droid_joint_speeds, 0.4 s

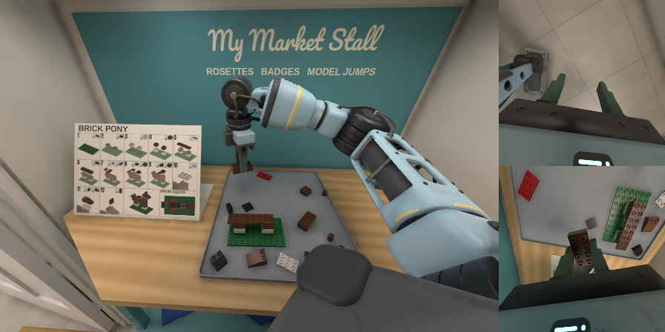R joints 137 56 -89 92 -81 105 -29, 527 -361 1021, 0 -2 -100, -91 41 -1, 30. L joints 22 16 -69 27 -134 22 -155, -33 293 260, -32 0 -95, 1 100 0, 60. Torso joints 361. Base. Head -45 31. Camera 194 -64 1285, 61 -61 -52, -71 -71 0

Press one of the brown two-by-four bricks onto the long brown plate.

[-0.12, 0.09, 0.00, 0.90, 0.06, -0.25, 1.52, 1.00, 0.00, 0.00, 0.00, 0.00, 0.00, 0.00, 0.00, 0.45, 0.000, 0.000, 0.000, 0.000, 0.00, 0.00]
